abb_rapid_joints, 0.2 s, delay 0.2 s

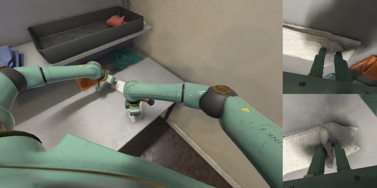R joints 79 -14 -107 71 102 -87 2, 373 134 19, 0 0 -100, -92 -39 0, 20. L joints 65 60 -86 91 71 -48 43, 547 359 21, 46 -10 -88, 20 98 -1, 20. Torso joints 339. Base. Head 17 54. Camera 135 22 565, 56 17 -81, 30 -95 0
T_ROB_R: MoveAbsJ [78.5,-13.8,-106.8,70.9,101.9,-86.7,2.0], vmax, fine, tool0;
T_ROB_R: g_MoveTo 19.9;
T_ROB_L: MoveAbsJ [65.2,60.5,-86.1,90.5,71.2,-47.7,42.8], vmax, fine, tool0;
T_ROB_L: g_MoveTo 19.9;
Set_torso [338.8];
Set_base [0.0,0.0,0.0];
Set_head [17.3,54.4];

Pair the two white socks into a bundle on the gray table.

T_ROB_R: MoveAbsJ [78.6,-13.3,-107.2,72.7,101.6,-86.6,3.3], vmax, fine, tool0;
T_ROB_R: g_MoveTo 29.9;
T_ROB_L: MoveAbsJ [65.1,60.8,-86.0,89.6,72.3,-47.0,40.9], vmax, fine, tool0;
T_ROB_L: g_MoveTo 29.9;
Set_base [-0.1,0.0,0.0];
